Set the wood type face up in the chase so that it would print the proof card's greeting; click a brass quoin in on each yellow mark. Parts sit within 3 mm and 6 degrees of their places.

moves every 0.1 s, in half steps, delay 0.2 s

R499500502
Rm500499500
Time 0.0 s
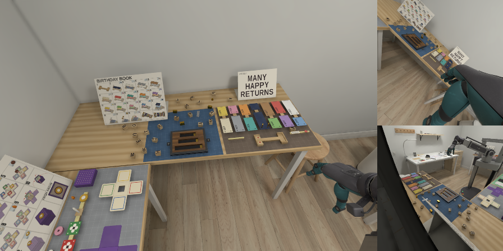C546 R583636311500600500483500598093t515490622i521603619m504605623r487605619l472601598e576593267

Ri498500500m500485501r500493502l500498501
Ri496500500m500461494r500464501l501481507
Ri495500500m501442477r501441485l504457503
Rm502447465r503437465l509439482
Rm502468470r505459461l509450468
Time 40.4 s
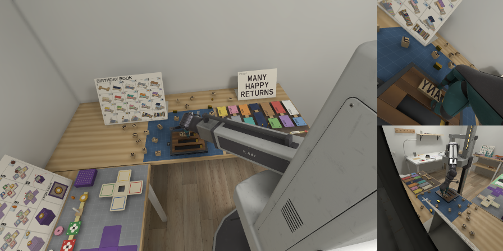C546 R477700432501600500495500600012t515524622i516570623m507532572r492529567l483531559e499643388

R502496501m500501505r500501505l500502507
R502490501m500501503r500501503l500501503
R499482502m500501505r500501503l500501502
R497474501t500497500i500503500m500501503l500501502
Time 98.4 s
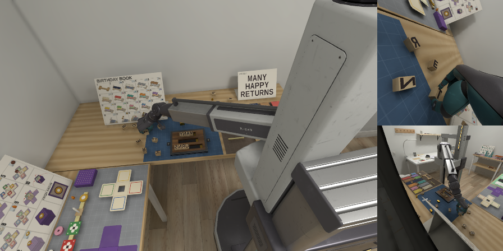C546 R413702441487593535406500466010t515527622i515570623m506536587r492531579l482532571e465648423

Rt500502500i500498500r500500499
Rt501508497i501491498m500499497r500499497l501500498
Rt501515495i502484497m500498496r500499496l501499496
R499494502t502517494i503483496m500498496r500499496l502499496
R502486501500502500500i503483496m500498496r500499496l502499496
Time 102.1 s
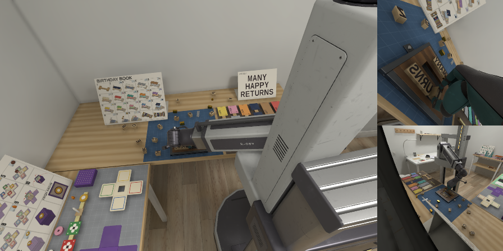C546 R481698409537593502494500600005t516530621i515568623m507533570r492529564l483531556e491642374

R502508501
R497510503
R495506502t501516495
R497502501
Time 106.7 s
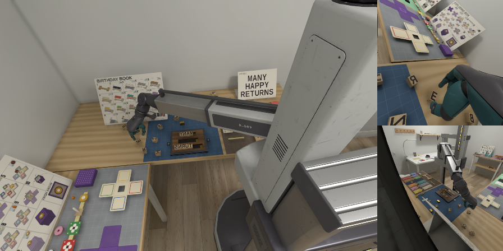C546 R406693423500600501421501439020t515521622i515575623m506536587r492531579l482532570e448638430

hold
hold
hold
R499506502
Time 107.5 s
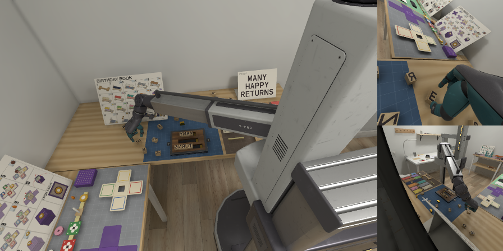C546 R404696423500600500425500434020t515521622i515575623m506536587r492531579l482532570e444641432

R500522500
R501516503i500497500
R501510503t500503500i500496500
Rt500503500
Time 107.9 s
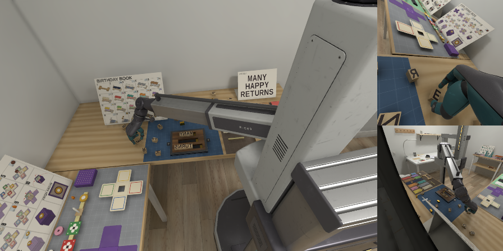C546 R403702423500600500425500434015t515525622i515573623m506536587r492531579l482532570e443646432

R502500501t500503500i500496500
Rt500503500i500496500
Rt500504500i500496500
Rt500502500i500498500
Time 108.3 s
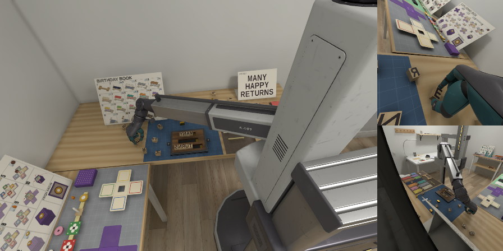C546 R403702423500600500425500434010t515528622i515569623m506536587r492531579l482532570e443647432

Rt501508497i501491498m500499498r500499497l501500498
Rt502515495i503484497m500498496r500499496l501499496
Rt502517494i503482496l502499496
Rt502517494m500498496r500499496l502499496
R501492503t502517494i502482496m500498496r500499496l501499496
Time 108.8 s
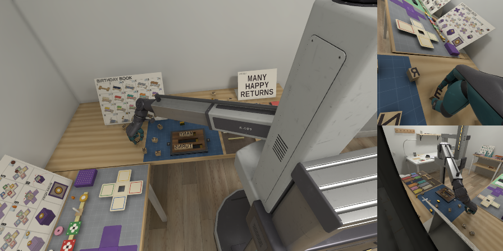C546 R403702423500600500425500434007t515529621i516567623m506535584r492531576l482532568e443647432

R504484501m500498496r500499496l501499496
R508474501499498502500m500499496r500499496l501499496
R517464500499494502500m501499496r500499496l501500496
R537454496500488500500m501499496r500499496
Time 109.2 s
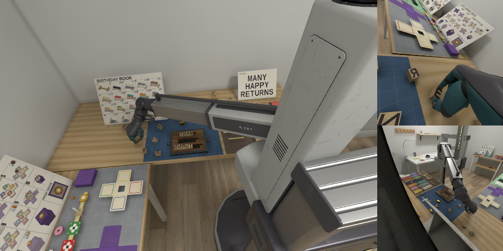C546 R404701423500600500425500434005t515529621i515567623m506533580r492530573l483530563e443646432

R560452492500482500500m500499496r500499496
R587456488500474500500m500499496r500499496l500500498
R607466485500466500500
R619478482499462497500m500500497r500500497l500501499
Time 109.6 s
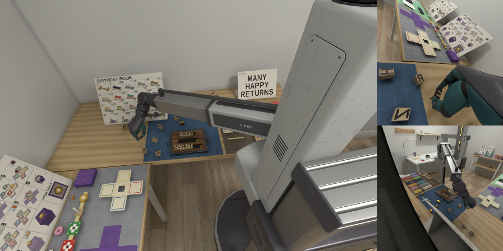C546 R411692422499600500431500428005t515529621i515567623m507532576r492528569l484530559e450638432

R621486481499462497500
R626492481499462497500
R627498481499460497500m500501498r500501497
R625506482499460497500
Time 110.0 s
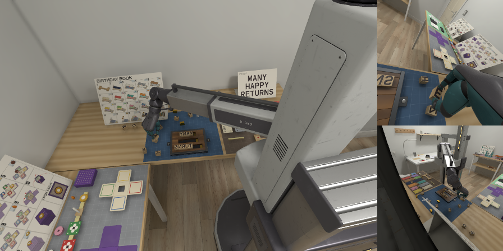C546 R440686417499600500456500410005t515529621i515567623m507532572r492528566l484531557e472632429

R623512482499462497500
R619518482499462497500
R612524484499464497500
R592528486499472497500
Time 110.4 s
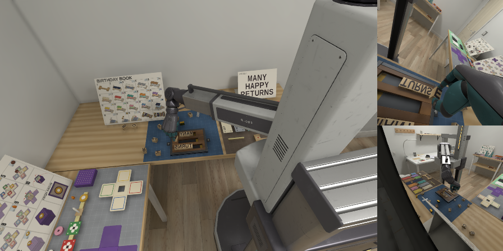C546 R464687413499600500480500402005t515529621i515567623m507533570r492529565l483531557e486633426

R569526490501478498500
R542520496501486498500
R522514499499494497500
R508508501
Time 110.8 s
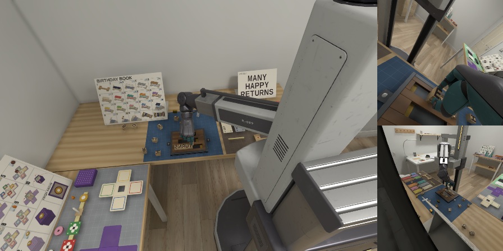C546 R485693410499600500503500400005t515529621i515567623m507533570r492529564l483531557e500638421

R504502501501498498500
R501500503
hold
hold
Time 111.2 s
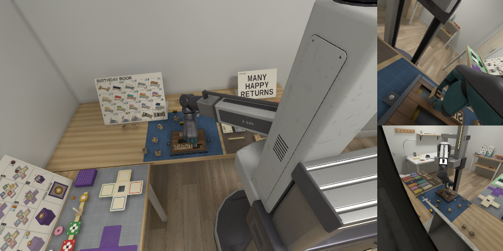C546 R487695409500600500505500400005t515529621i515567623m507533570r492529564l483531557e500639421

hold
R502502501
R502506501
R501508503497502501500
R501508503
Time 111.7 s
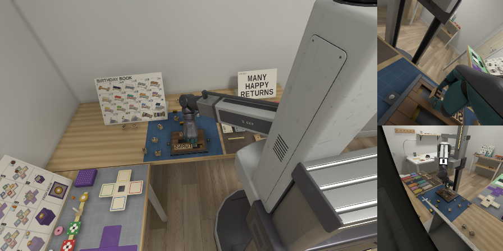C546 R487695409500600500505500400005t515529621i515567623m507533570r492529564l483531557e500639421

R501508503500500500500
R501508503
R501508503
R501508503
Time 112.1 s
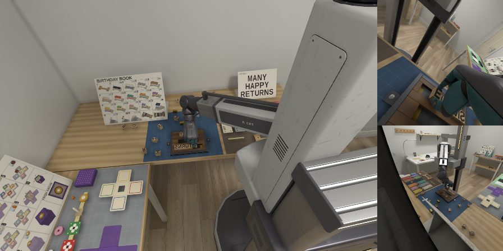C546 R487697409500600500505500400005t515529621i515567623m507533570r492529564l483531557e500641422

R499508502
R500508500
R500508500
R497508501
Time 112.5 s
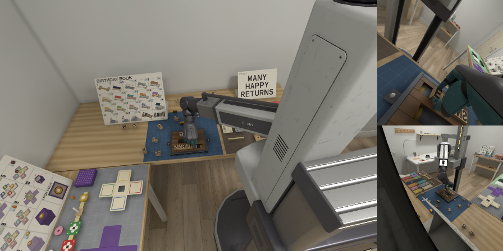C546 R486699409500600500505500400005t515529621i515567623m507533570r492529564l483531557e500642422

R495506502
hold
hold
hold
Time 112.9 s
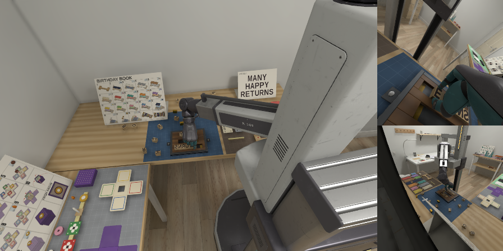C546 R485701409500600500505500400005t516529621i515567623m507533570r492529564l483531557e499644422

Rt501508498i501491499r500500499
R501498503t501500500i500501500r500500499l500500499
Rt500499500r499500500l500500499
Ri500501500r499500500l500500501
Rt500500499i500501500r500500501l500500501
Rt500499500i500501500r501500500
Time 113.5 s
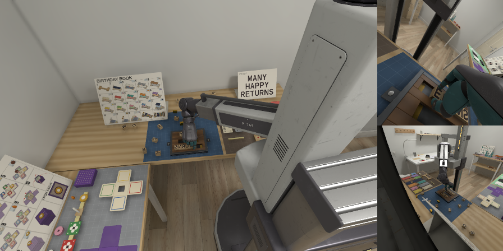C546 R485701409500600500505500400008t516527622i515568623m507533570r492529564l483531556e499644422

R500500500t500498500i500502500
Ri500502500r500500499
Rm500500501r499500500l500500501
Rm500500506r499501505l500500502
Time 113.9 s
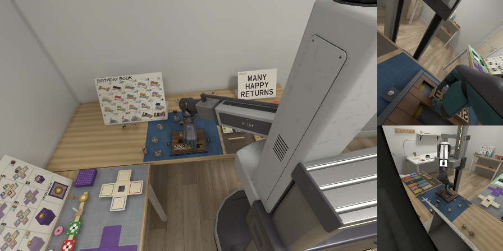C546 R485701409500600500505500400009t516526621i515569623m507533570r493529565l483531557e499644422

Rm500501505r499501506l500500505
Rm499502510l500500510
R501498503m500501506r499502508l499501507
R501494503m500501504r500502507l499501505
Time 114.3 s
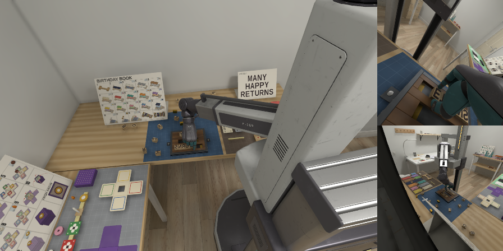C546 R485701409500600500505500400011t516525622i515571623m507533574r492529569l483531559e499644421

R502490501m500501503r500501504l500502504
R502482501m500501503r500501502l500501505
R499476502500502500500t500499501r500500501
R492470504500510500500t500495501i500503500m499502505
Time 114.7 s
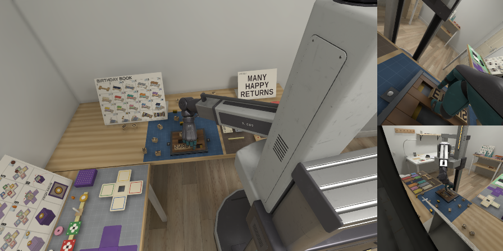C546 R485700409500600500505500400012t516525622i515571623m507534581r492531577l482532566e499643421

R484466503500520500500i500504500
R472468501500538500500
R458472500499554502500m500500501
R447476500499566502500
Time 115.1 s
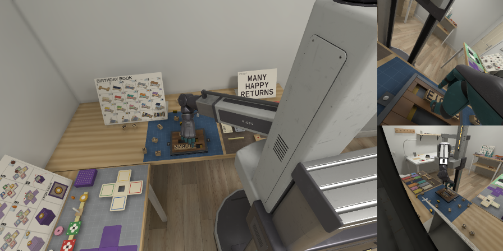C546 R483693409500600500497500400017t515522622i515573623m506536586r491531578l482533570e499637421

R441480500500576500500
R436486501500578500500
R436488501499580502500
R438494502499580502500
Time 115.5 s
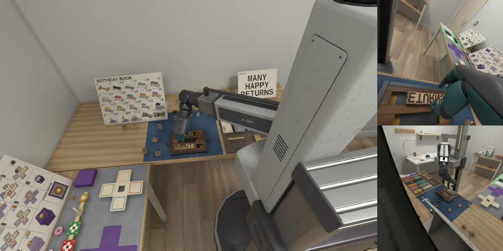C546 R472688409501600500450501413020t515521623i515575623m506536587r491531578l482533570e501633419

R437498499501582503500
R437500499501582503500
R437498499501580503500
R436500501502580501500
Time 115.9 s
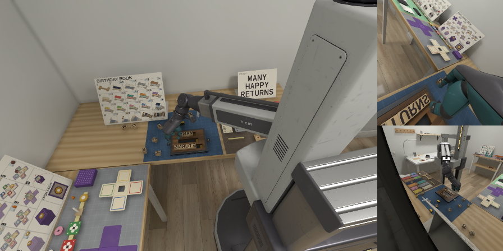C546 R457686408501600499409501458020t516521623i515575623m506536587r491531578l482533570e501631410

R436500501502580501500
R435502498504580501500
R435504498504580501500
R436508501502580501500
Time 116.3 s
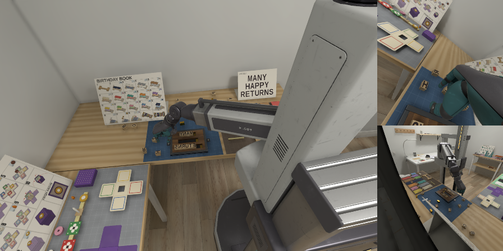C546 R441686408501600499403502526020t516521623i515575623m506536587r491531578l482533570e489631393

R436512501502580501500
R437518499504578501500
R441522500504574499500
R449522501503562499500
